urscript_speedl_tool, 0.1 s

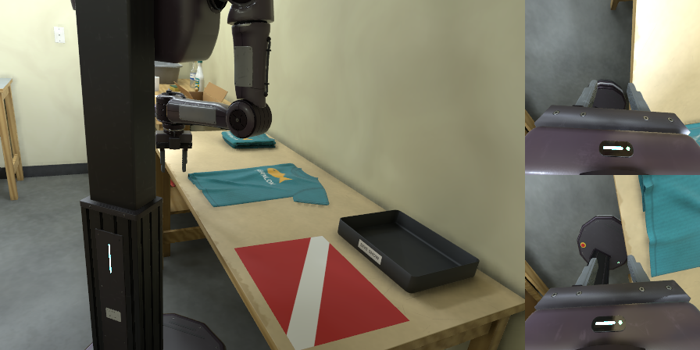R -252 451 1180, 0 100 0, 96 0 27, 55. L -449 453 1548, 8 100 3, 96 -9 27, 55. Base. Camera 1346, 3 36 93, 100 -9 0

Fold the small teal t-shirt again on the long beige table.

speedl(in_tool([-0.064, 0.180, -0.012, 0.01, 0.00, 0.43]), a=5) # right
rq_move(128) # right
speedl(in_tool([-0.118, 0.097, 0.006, 0.05, -0.02, 0.43]), a=5) # left
rq_move(128) # left
set_base([0.000, 0.000, 0.00])
